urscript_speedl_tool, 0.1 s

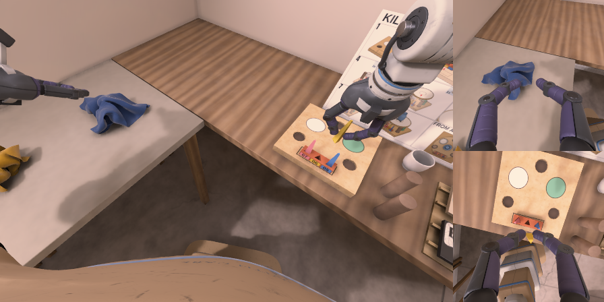R 255 324 272, 8 98 21, 88 3 -48, 10, tips 0 -13 146, 0 14 147. L -356 289 369, 26 67 70, 94 0 -35, 25, tips 0 21 146, 0 -21 146. Base. Camera 480, 0 83 56, 100 0 0

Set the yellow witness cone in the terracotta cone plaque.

speedl(in_tool([-0.003, -0.011, 0.076, 0.40, 0.16, -1.25]), a=5) # right
rq_move(255) # right
set_thumb([0.000, 0.000, 0.000]) # right
set_index([0.000, 0.000, 0.000]) # right
speedl(in_tool([0.000, 0.000, 0.000, 0.00, 0.00, 0.00]), a=5) # left
rq_move(203) # left
set_thumb([0.000, 0.000, 0.000]) # left
set_index([0.000, 0.000, 0.000]) # left
set_base([0.000, 0.000, 0.00])
